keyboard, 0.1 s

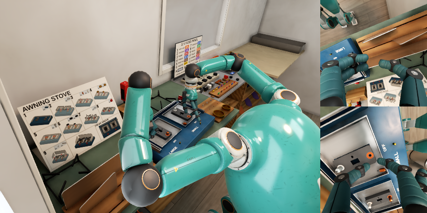R 182 637 917, 3 100 -7, 53 -7 -84, 59, tips 0 -17 145, 12 16 147, -12 102 130. L -47 528 572, 0 100 0, -90 0 -43, 20, tips 0 19 129, 12 -18 131, -12 -18 131. Base. Camera 752, 3 55 83, 100 -5 0

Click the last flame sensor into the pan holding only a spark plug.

R> a1 s3 q4
